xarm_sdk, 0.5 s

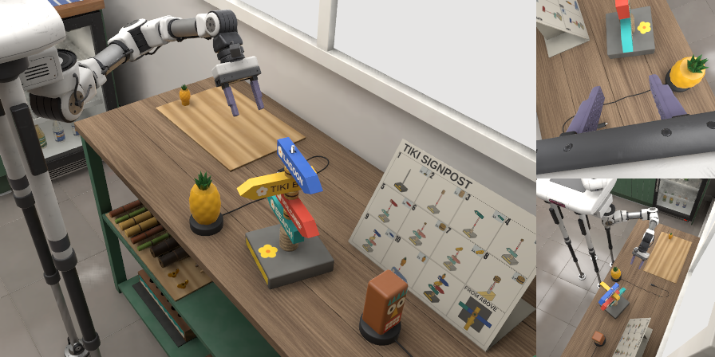R 618 -292 292, -10 -63 -77, -99 16 0, 60. Base. Camera -100 -1319 1035, 48 63 -61, 80 -60 1
arm.set_servo_cartesian([618.4, -292.4, 291.9, -179.7, -39.7, -99.2])
arm.set_gripper_position(462)
base.move(0.0, 0.0, 0.0)

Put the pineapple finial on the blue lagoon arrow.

arm.set_servo_cartesian([642.6, -176.9, 252.1, -179.6, -31.0, -95.5])
